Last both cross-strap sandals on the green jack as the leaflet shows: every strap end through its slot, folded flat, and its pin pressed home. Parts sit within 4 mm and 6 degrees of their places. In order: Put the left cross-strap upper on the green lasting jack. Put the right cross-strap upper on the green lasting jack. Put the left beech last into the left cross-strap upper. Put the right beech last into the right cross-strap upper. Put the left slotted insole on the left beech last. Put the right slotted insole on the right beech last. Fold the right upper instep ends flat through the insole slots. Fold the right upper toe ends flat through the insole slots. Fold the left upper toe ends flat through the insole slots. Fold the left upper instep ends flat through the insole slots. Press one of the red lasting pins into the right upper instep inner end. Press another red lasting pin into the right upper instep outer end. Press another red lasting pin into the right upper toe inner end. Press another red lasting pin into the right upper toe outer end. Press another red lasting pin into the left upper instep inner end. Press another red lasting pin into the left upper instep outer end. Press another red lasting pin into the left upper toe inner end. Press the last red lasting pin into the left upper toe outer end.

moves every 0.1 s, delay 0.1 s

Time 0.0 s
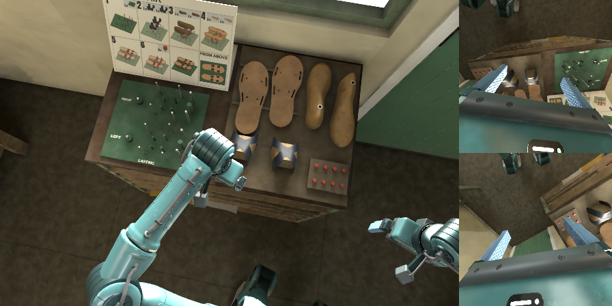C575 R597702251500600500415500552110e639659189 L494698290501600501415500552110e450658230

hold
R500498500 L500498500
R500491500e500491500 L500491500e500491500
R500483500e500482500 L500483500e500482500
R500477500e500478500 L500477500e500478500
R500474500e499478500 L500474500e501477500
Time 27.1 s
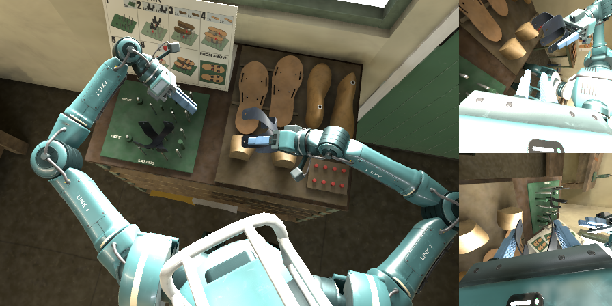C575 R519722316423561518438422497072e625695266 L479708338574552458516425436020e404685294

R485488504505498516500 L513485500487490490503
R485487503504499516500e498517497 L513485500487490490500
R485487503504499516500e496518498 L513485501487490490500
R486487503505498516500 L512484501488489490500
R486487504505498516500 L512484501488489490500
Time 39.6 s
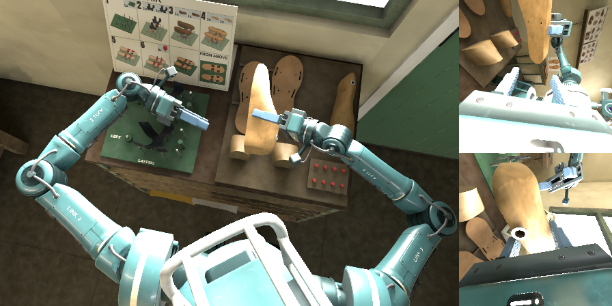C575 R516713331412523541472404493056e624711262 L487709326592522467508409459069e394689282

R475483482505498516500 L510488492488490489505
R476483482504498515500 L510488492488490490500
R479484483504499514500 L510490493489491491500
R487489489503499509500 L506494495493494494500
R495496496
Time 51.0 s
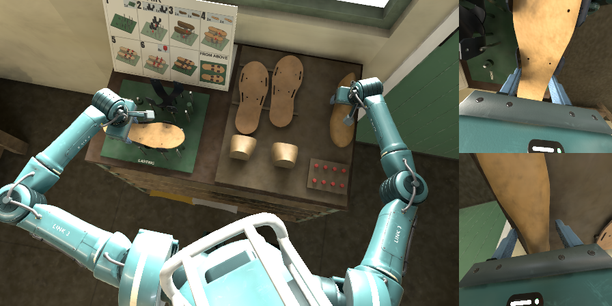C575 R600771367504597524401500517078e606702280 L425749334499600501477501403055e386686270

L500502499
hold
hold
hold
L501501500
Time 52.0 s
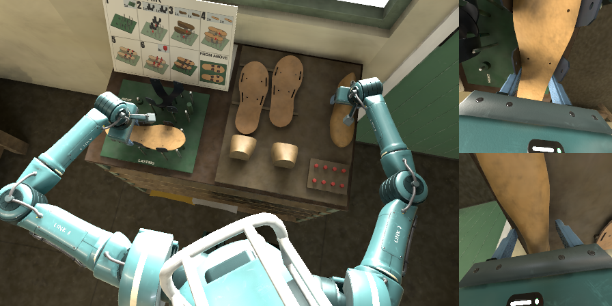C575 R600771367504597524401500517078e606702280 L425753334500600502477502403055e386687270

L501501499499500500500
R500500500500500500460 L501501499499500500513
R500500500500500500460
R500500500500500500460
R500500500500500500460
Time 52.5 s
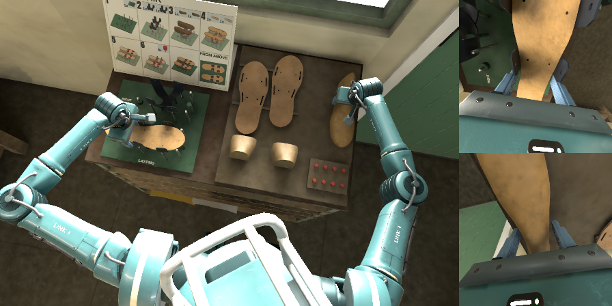C575 R600771367504597524401500517056e606703280 L425753334500600501477501403068e386687270

R501500500500500500460
R501500500500500500490
R501500500500500500490
R501500500500500500490
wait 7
L499501500
hold
L500501500
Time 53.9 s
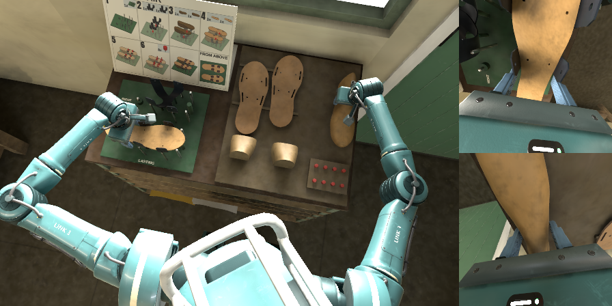C575 R600771367504597524401500517055e606703280 L425753334500600501477501403068e386687270

hold
hold
R500486500 L499487500
R500470500 L499473501
R499453500 L501460501500501498500
R496445498500500502500 L505456500500502496500
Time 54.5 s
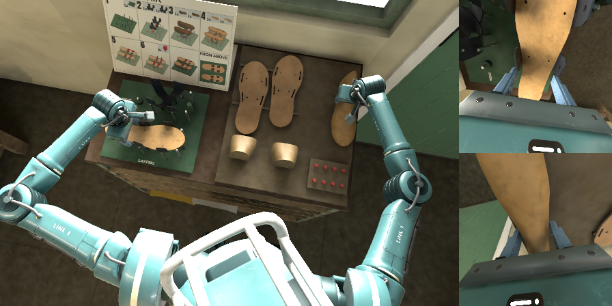C575 R601763367504597524401500517055e609698279 L425746334500600501477501403068e386686269

R485449494499502507500 L514465501502503491500
R474460489497505512500e506491498 L523479502502504486500e499494497
R467472487497506515500e507494497 L527487502502505483500
R464481486497506517500 L528491502502506482500
R463486485496507517500 L527493501502506483500
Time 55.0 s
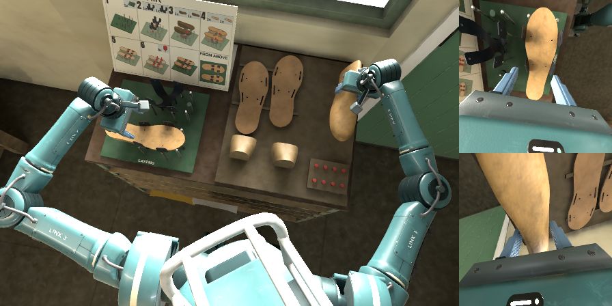C575 R589742362487597521405482524055e614692277 L436731335523597504471510405068e385684268

R463486485496507518500 L528492502503506483500
R463486486497506518500 L528493502503506483500
R463485486497506518500 L528493501502506482503
R463485485496507518500 L528491501502506482500
R464485486496507518500 L527491501503506483500
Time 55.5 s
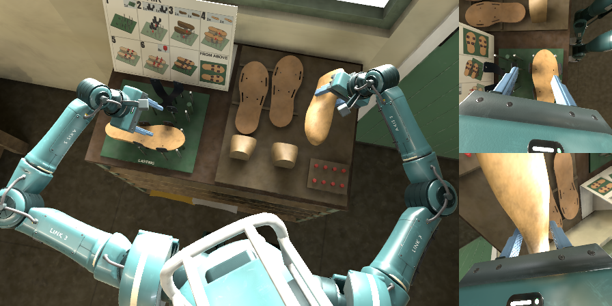C575 R569735354458589518419455538055e618695274 L451727336553585503465525410071e386685269

R464485486497506518500 L527491500503506483500
R464484486497506517500 L527492500502505483500
R464484486497507517500 L527491501502505483500e502500507
R465484487497507518500 L526490501502506483500
R465484486496506518500 L526489501503506483500
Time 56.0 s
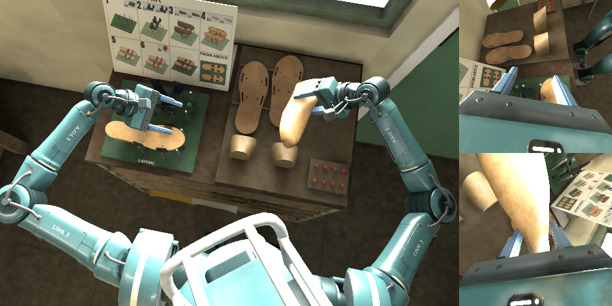C575 R549727347434573520444435551055e620702270 L466722337577564500466541415071e387686272

R465484487496506517500 L526490500503506483500
R465484487497506518500 L526490500502506482500
R466484486497506518500 L525490500502505482503
R467484487497507517500 L525490500503505483500
R466483487497507518500 L525489499503506483500
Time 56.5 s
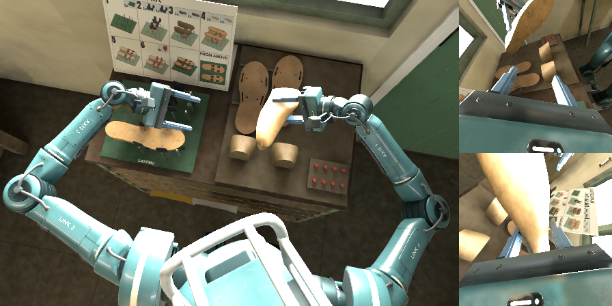C575 R530718339416549525474425561055e620710267 L480717337593536493473555421074e391691277

R466483487497506518500 L524489500502506483500
R466484487497506517500e495511499 L524489500502506483500
R467484487497507517500e495509500 L524489500502506483500
R470485488497506517500e493509501 L522490500502505484500
R482490492498503511500e494507501 L514494500502503490500
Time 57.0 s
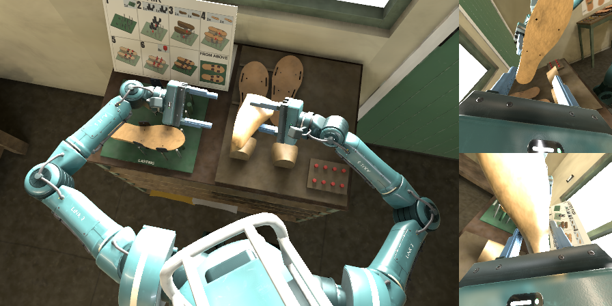C575 R511710333409522535508426567055e617716266 L493711337598506482483566426074e398699286

R494496497
hold
R500499500
hold
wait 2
L509500498501499499500
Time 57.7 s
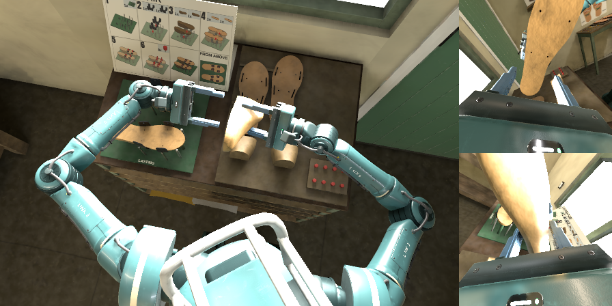C575 R508708331408517536513427567055e617716266 L496710337598500481486568428074e399700286

L517500497
L521500497501499499500e507502507
L520500497e506501506
L516500497e506501506
L511500498
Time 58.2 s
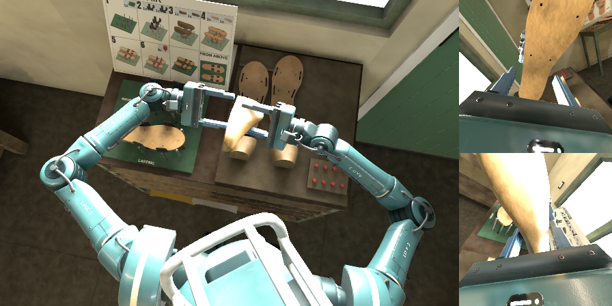C575 R508708331408517536513427567055e617716266 L505710336598499482488569428074e402701289

L505499499
hold
hold
L500500499500500500460
L500500499500500500460
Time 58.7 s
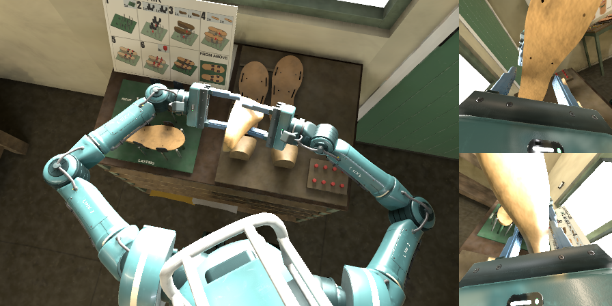C575 R508708331408517536513427567055e617716266 L507710336598499482488569428074e402701290

L500500500500500500460
L500500500500500500460
L500500500500500500460
L500500500500500500490
L500500500500500500490
L500500500500500500490
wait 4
R500499499500500500512
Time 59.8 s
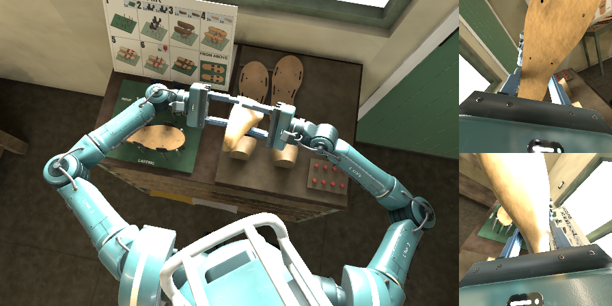C575 R508708331408517536513427567055e617716266 L507710335598499482488569428055e402701290

hold
hold
hold
R504501498500500500504 L493498501
R512499495 L481498503
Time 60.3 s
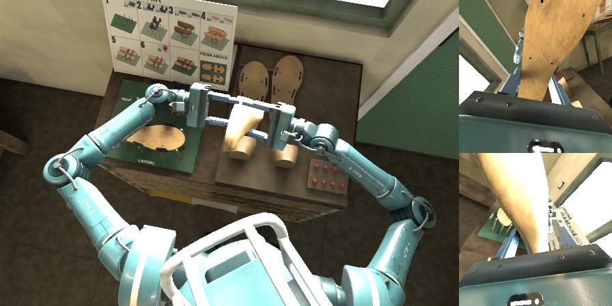C575 R509708331408517536513427567071e617716266 L506710336598500482487569429055e402701289

R521497491500500500506 L471499507499498503500
R529495487 L467501512498496510500
R534497484500498497500 L469502514496494515500
R535502483500496493500 L473503514496493516500
R532505483501494490500 L476503514496493516500
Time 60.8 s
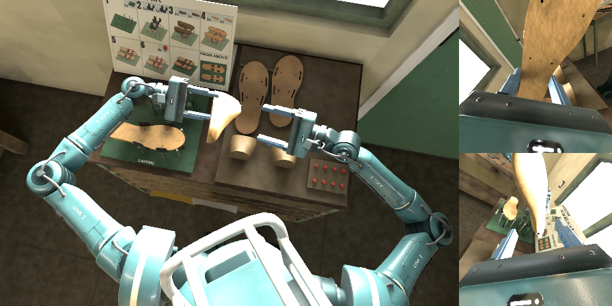C575 R525707324408521534508427568077e628715255 L489712342598519490480562425055e396694284

R528507483501493488500 L477503514496493517500
R526509483501493487503 L477503514496493517500e496483497
R527509484501493487500 L476503513496493516500
R527509484501493487500 L476502513496493516500
R527509484501493487500 L476503513496493516500
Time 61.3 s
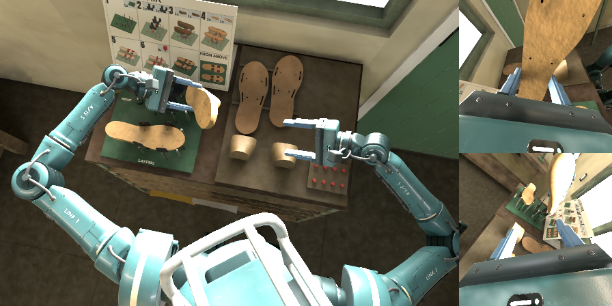C575 R540712315412542523482426565080e635708247 L476714349587550500472548417055e394686282

R527509484501493487500 L476502513496494516500
R527508485501493487500 L475502513496494517500
R527508485501493487500 L475501513497493517500
R528509484501493487500 L475502512497493516500
R528509484501493487500 L475501512496493516500
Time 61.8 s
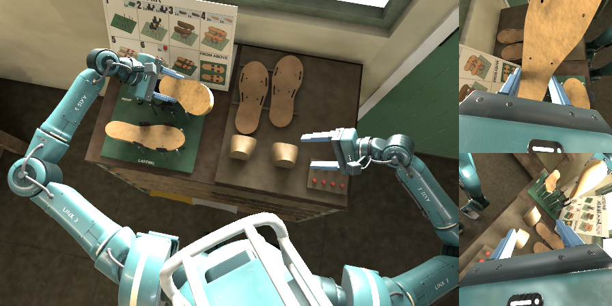C575 R555716307423562514457432560080e640702240 L463716356566575506470533410055e396681285

R528508485501493487500 L474501512496493517500
R528508485501494487500 L474500512497493516500e508486508
R528509484500494487500e506488488 L474500512497493516500
R528508485500493487500 L474499512496494516500
R528508485501493487500 L474500512496494517500
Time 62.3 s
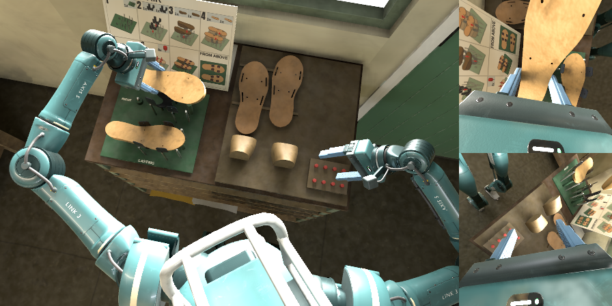C575 R570721299439579506434445552080e643697233 L448717363538592506475517405055e401675290

R529508485501493487500 L474500512497493517500
R529507485501493488500 L474500511497493517500
R529507485501493488500 L475504510496494516500
R529508485501494487500 L477513510496494515500
R529508485501494487500 L482522508498495511500
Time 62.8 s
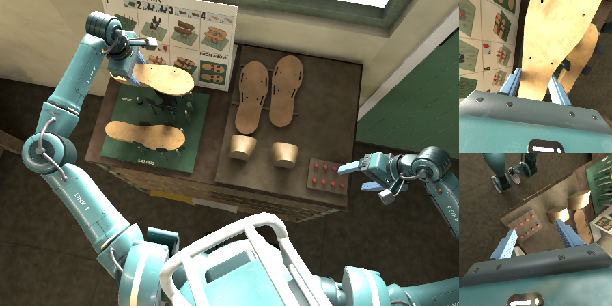C575 R586725291458591502417461541080e645693225 L434720369506600502484503401055e409671296

R528507485500493487500 L491529504499498505500
R528507485500493487500 L498531500
R529507486501493487500 L501530499500500500500
R529507486501494487500 L501520499
R529506485501494487500 L501508499
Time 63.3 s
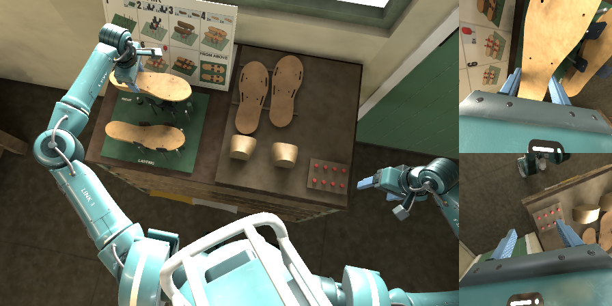C575 R602729283482598499406483529080e646689217 L432736370501600501486501401055e409677298

R529506485501493487500
R529506486501493488500
R522504489500495491500
R510502495500498495500
hold
